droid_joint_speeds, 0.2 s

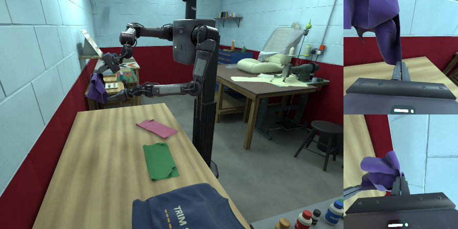R joints 95 6 -99 78 -76 -54 82, 671 -13 1216, 84 -20 -50, 49 -11 86, 3. L joints 12 5 -38 81 6 -15 12, 623 -60 1026, 85 -45 -28, -47 -88 0, 2. Torso joints 910. Base. Camera 771 1189 1463, -40 -82 -42, -90 44 0

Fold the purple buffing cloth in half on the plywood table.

[0.00, 0.11, 0.00, 0.14, 0.03, -0.04, 0.04, 1.00, 0.01, 0.09, 0.00, 0.06, -0.06, -0.04, -0.02, 1.00, 0.000, 0.000, 0.000, 0.00]
